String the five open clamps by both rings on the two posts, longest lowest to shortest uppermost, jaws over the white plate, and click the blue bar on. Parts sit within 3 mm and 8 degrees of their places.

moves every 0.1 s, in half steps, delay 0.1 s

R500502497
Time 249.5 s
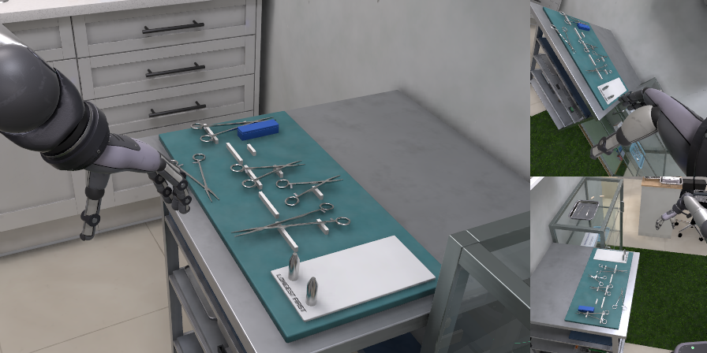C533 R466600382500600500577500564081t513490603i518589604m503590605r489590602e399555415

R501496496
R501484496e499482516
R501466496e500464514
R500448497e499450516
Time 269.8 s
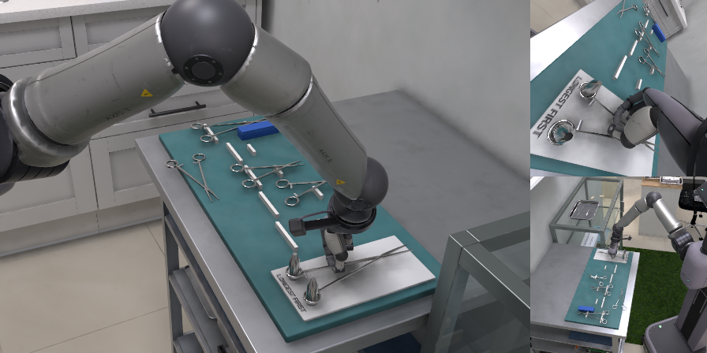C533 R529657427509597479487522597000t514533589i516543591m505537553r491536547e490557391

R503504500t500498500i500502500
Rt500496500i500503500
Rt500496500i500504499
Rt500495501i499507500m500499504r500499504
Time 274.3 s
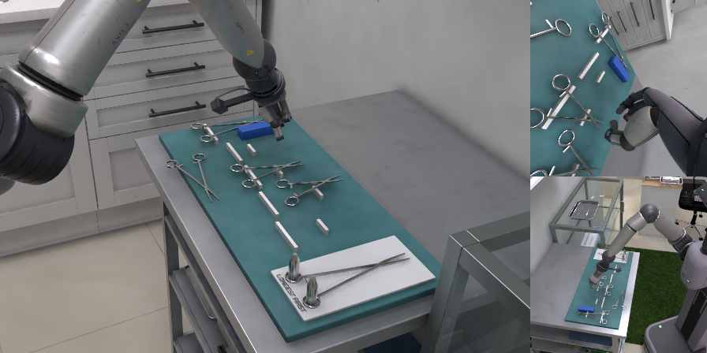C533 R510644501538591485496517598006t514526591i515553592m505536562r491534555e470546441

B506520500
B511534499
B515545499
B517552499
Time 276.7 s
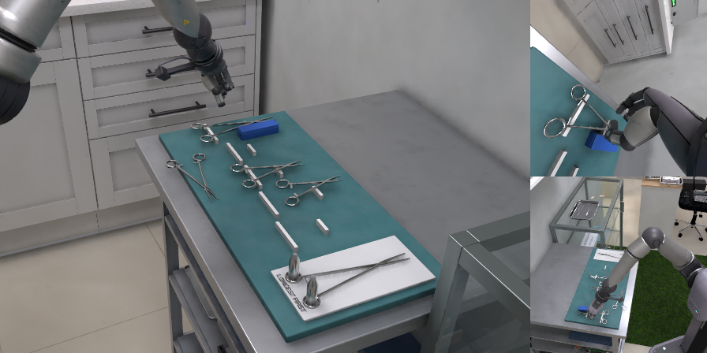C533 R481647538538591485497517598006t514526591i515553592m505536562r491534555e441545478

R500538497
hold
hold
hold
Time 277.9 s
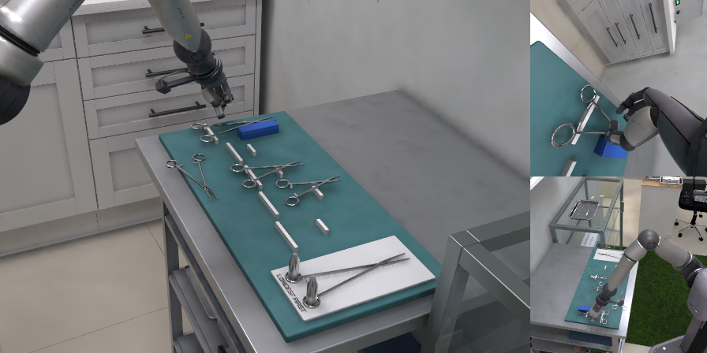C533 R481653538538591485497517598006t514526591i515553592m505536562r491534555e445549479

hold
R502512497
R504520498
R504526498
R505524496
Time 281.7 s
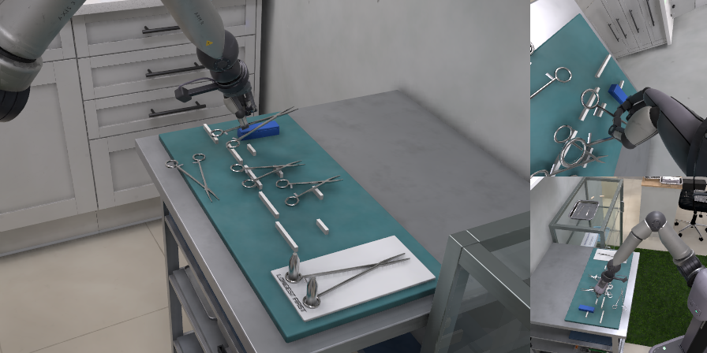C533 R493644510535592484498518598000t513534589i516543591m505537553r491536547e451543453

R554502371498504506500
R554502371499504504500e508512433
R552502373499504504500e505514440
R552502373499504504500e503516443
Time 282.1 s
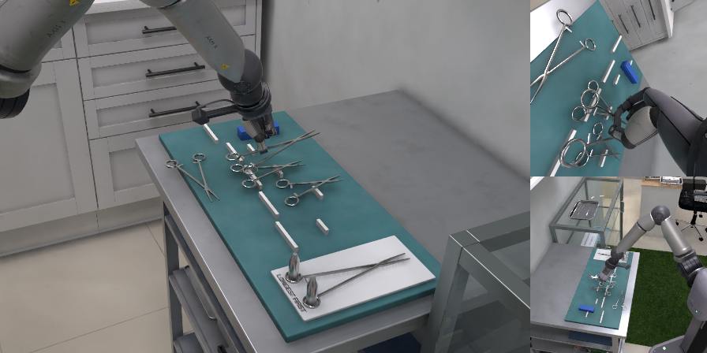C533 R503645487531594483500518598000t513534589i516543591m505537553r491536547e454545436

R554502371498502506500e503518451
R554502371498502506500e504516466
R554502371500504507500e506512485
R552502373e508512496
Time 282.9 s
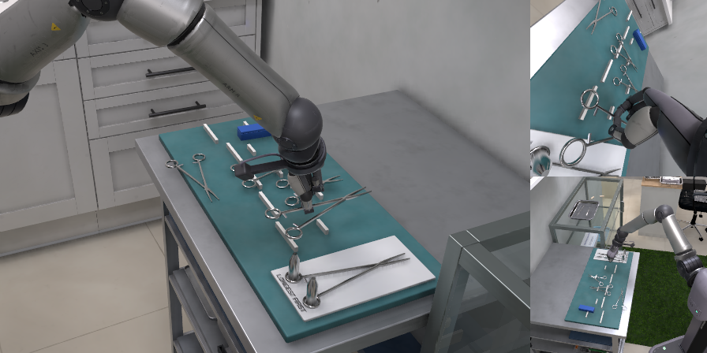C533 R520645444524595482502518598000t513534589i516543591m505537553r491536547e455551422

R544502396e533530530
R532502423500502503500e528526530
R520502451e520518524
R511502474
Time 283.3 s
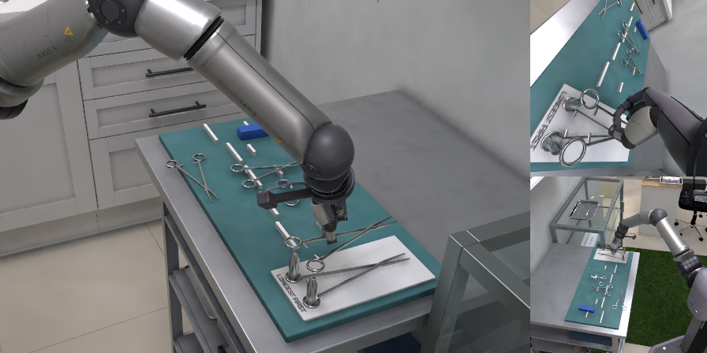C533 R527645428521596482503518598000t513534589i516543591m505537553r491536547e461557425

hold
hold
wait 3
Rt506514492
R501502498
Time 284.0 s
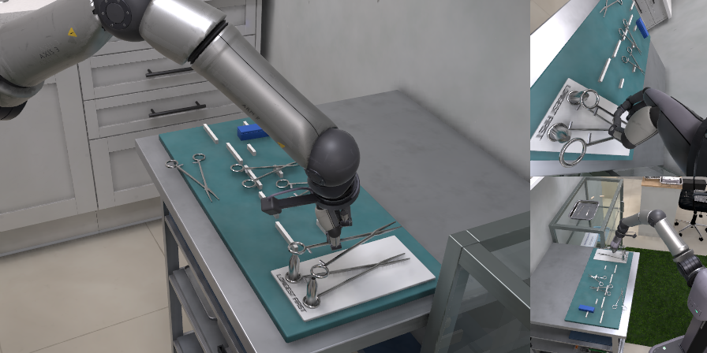C533 R528645426521596481503518598000t513534589i516543591m505537553r491536547e462559425

hold
hold
R501504498500502500500
R501506498500506500500e502494521
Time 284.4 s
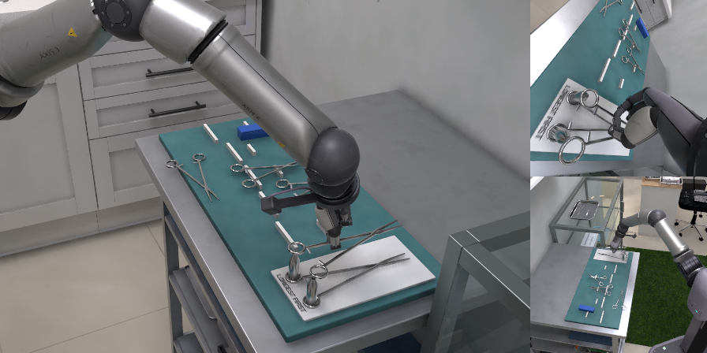C533 R528645427521596481503518598000t514533589i516543591m505537553r491536547e462559425

R500510500502512501500e505494528
R500516500502516501500e507496529
R501522498502514501500
R500528497502510501500
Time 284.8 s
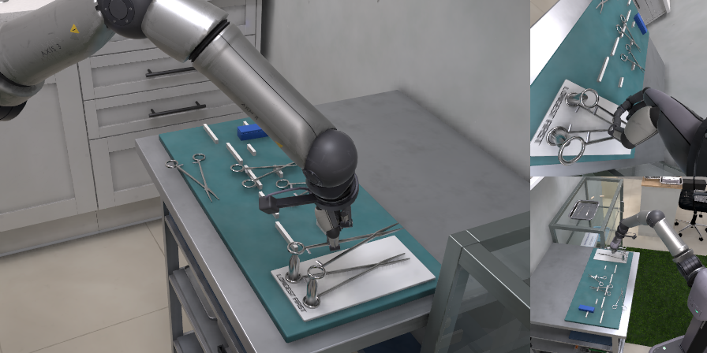C533 R528646427520596481507518598000t514533589i516543591m505537553r491536547e463558428

R501536496
R500542497504502498500
R502544497507500497500
R501544496508500496500
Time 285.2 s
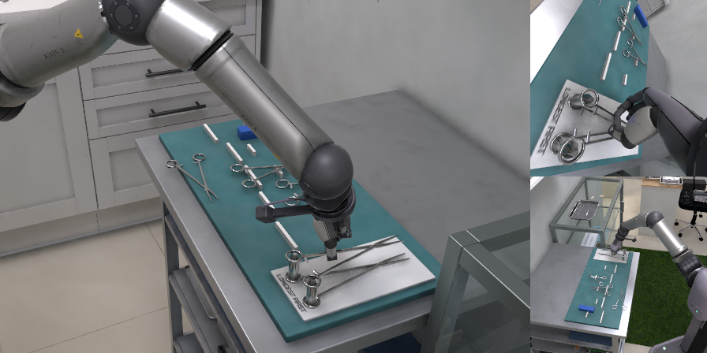C533 R528651427518596481513517598000t514533589i516543591m505537553r491536547e464561427

R501534496508500496500
R500524497t504511495i502490493
Rt502504499i501496498
Rt500499500i500501500
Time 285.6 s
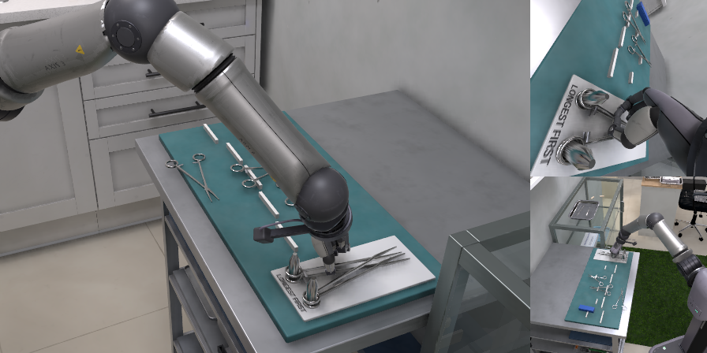C533 R528657427520597485513513598000t514533589i516543591m505537553r491536547e465565423

Rt500498500i500502500
Rt500497499i500503499
Rt500496500i499503499
Rt501493501i499508500m500499504r500499504
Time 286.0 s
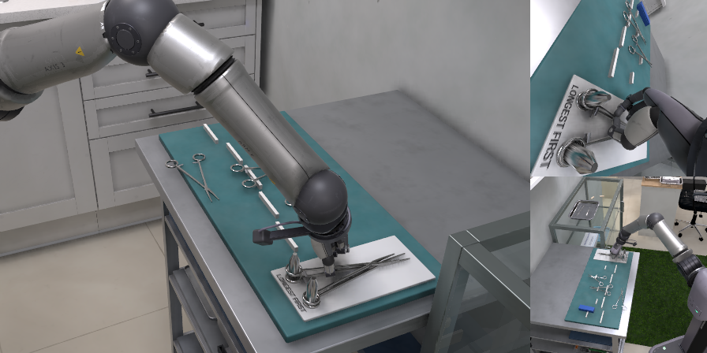C533 R528658427521597485513513598000t513531589i516546592m505537553r491536547e465565423

Rt501496501i498507500m500499506r500498505
Rm500499506r500498506
Ri500501500m500500505r500499504
Rr500500503
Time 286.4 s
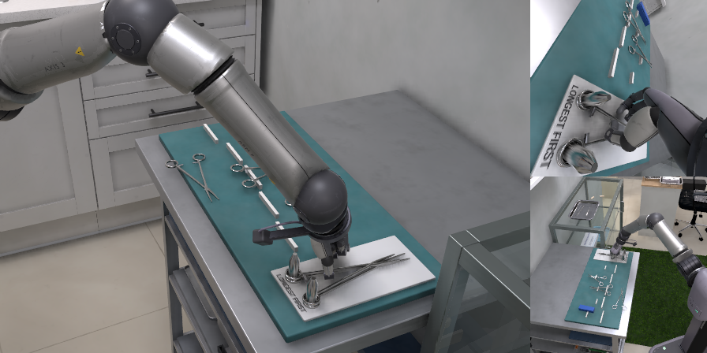C533 R528658427521597485513513598006t514526590i515553591m505536559r491534552e465565423

Rm500501502
hold
Rm500500501
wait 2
R501498496
R502488497
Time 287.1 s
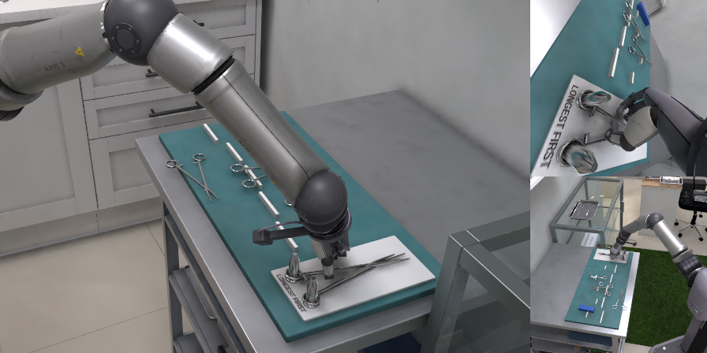C533 R528658427521597485513513598006t514526590i515553591m505536562r491534555e465565423

R501468498
R497450505500504500500
R486442524500512503500e480442552
R473446549504524505500e473430569
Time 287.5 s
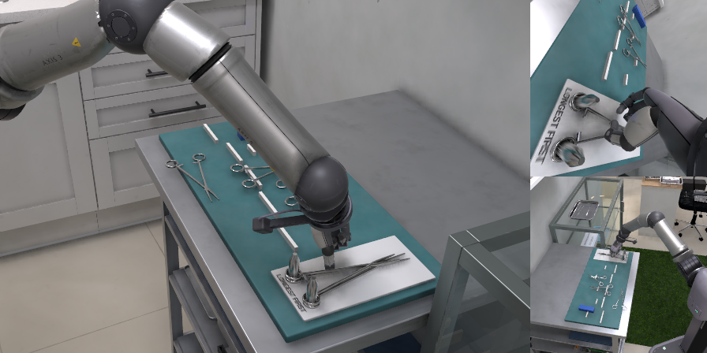C533 R528652428520597485514513598006t514526590i515553591m505536562r491534555e464562424

R457464582505538506500e466428576
R444482605509548509500e458428571
R436492616509554509500e454434563
R432496618511556508500e454442555
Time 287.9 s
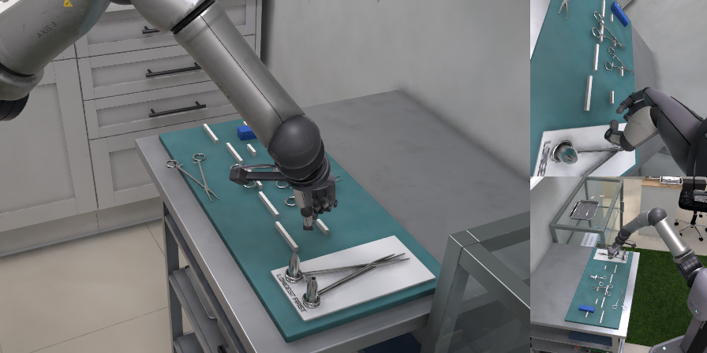C533 R520646442513598484535510593006t514526590i515553591m505536562r491534555e458550434

R432496618511558508500e454450563
R432498618513558506500e454458575
R432498618513558506500e454464597
R431500615511558505500e446474626
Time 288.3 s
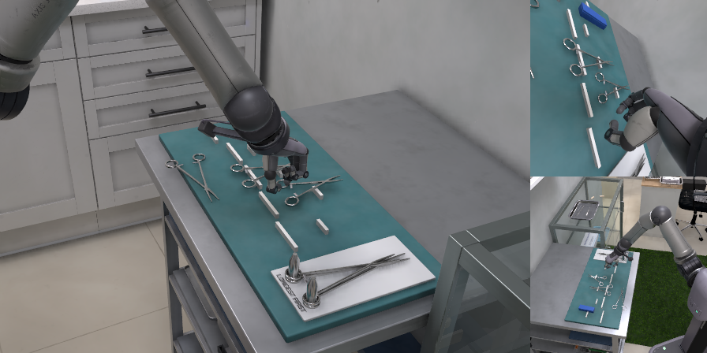C533 R509644463505599488564506577006t514526590i515553591m505536562r491534555e451541442

R431498613511558505500
R433500609512558504500
R435500606513556502500
R439500597513552499500
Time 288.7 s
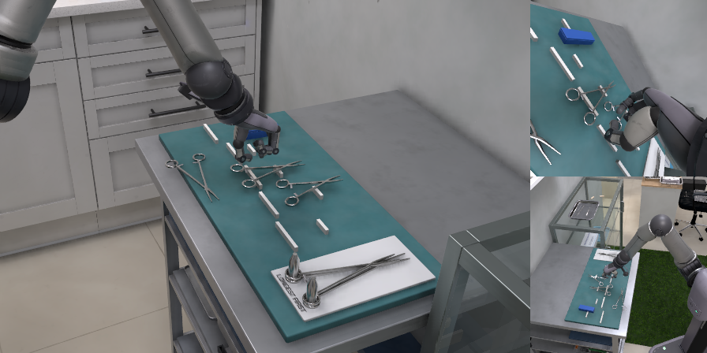C533 R497644483499600493586504551006t514526590i515553591m505536562r491534555e440537464

R452502576511542498500
R466502552508530499500
R482502526
hold
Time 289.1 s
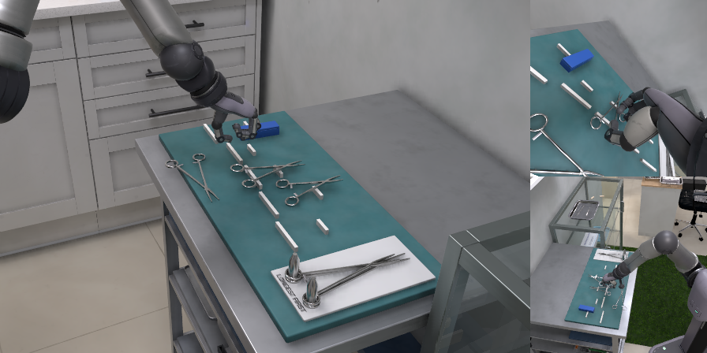C533 R489644497499600499595501530006t514526590i515553591m505536562r491534555e425540483

R500502500502502501500
R501500498
R501500498
hold
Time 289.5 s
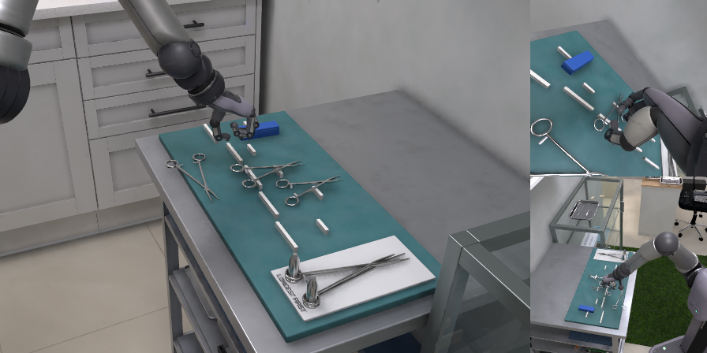C533 R489644498499600500596501528006t514526590i515553591m505536562r491534555e424540484

B497504500
B490514500
B483525500
B479530500
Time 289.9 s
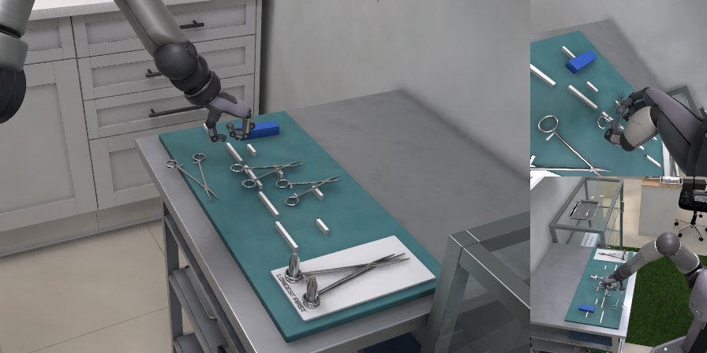C533 R485644498498600500596502528006t514526590i515553591m505536562r491534555e421540484

B482526500
B490514500
hold
hold
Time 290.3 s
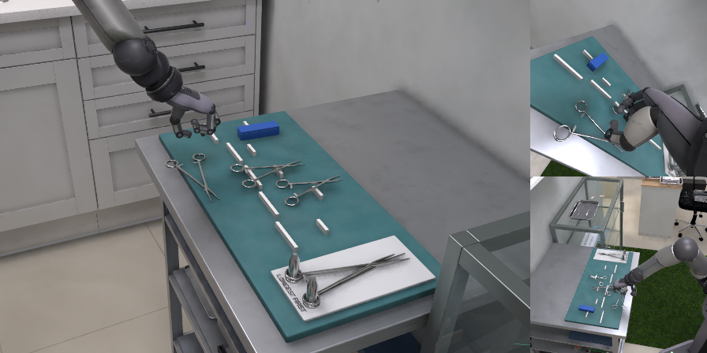C533 R472643497500600500596500528006t514526590i515553591m505536562r491534555e408540484

hold
hold
hold
hold
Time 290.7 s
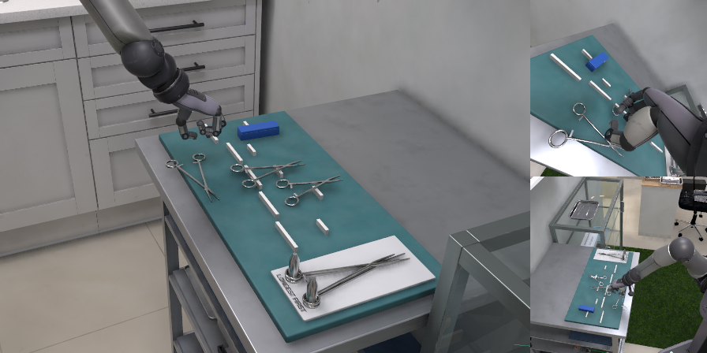C533 R473644498499600500596501528006t514526590i515553591m505536562r491534555e408540485

hold
hold
hold
hold
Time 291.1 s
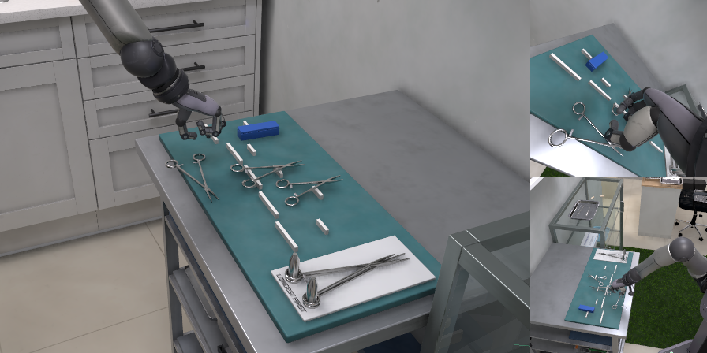C533 R474644498499600500596501528006t514526590i515553591m505536562r491534555e408540484

R500506497
R500514497
R500528497
R500540497
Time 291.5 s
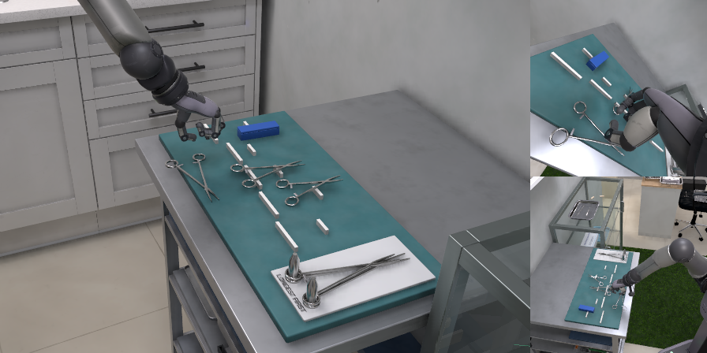C533 R473645498499600500596501528006t514526590i515553591m505536562r491534555e408541485

R500548497
R500550497
R500542497
R501530496
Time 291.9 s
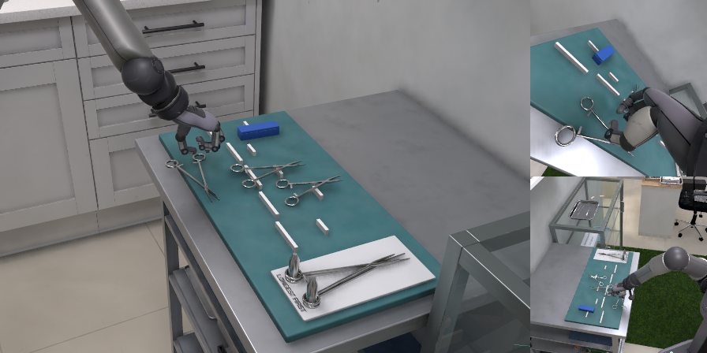C533 R473652498499600500596501528006t514526590i515553591m505536562r491534555e409547492

hold
hold
R500502497
hold
hold
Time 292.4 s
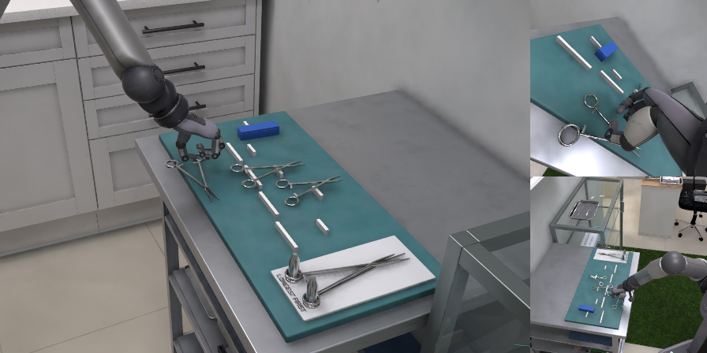C533 R473655498499600500596501528006t514526590i515553591m505536562r491534555e410551495

hold
R502512497
R504520498
R504526498501500498500e503526520
R503524500
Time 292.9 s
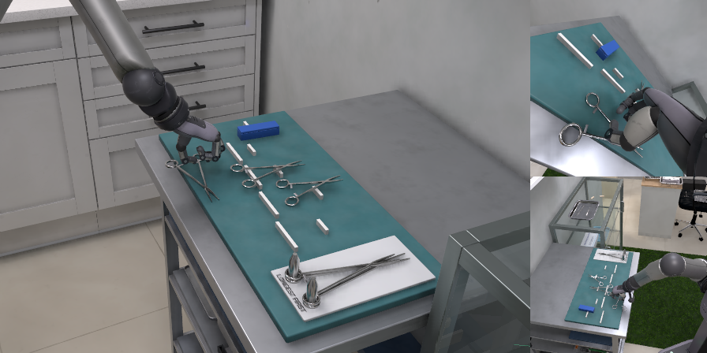C533 R473657498499600500596501528006t514526590i515553591m505536562r491534555e410552496

R501520498
R500514497
hold
hold
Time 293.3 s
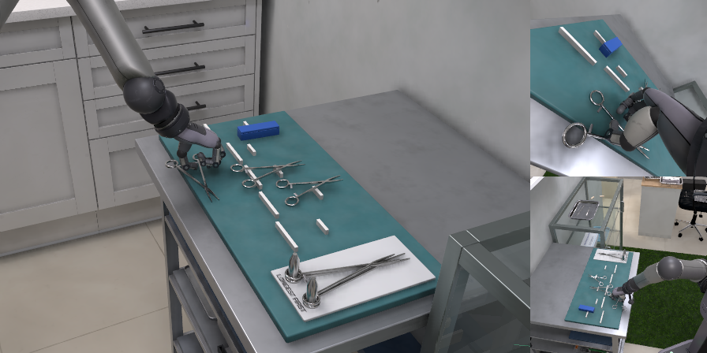C533 R473660498500600500596500528006t514526590i515553591m505536562r491534555e411556498

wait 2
R501502498
R501504498
hold
R501506496
hold
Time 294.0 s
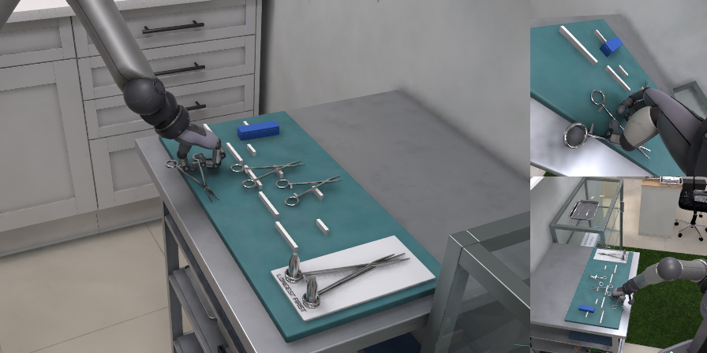C533 R473661498500600500596500528006t514526590i515553591m505536562r491534555e411556499

R501506496
hold
R500506497
R500506497i499500501
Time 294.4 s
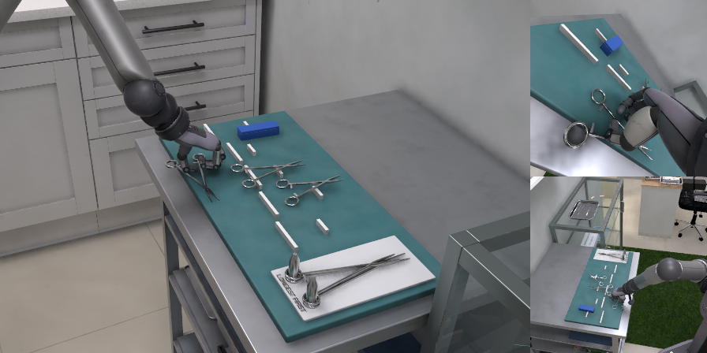C533 R474661498500600500596500528006t514526590i515553591m505536562r491534555e412557499

R500500497
hold
Rt501500501
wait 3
Rt500501500i500499501
Rt500505499i501495500
hold
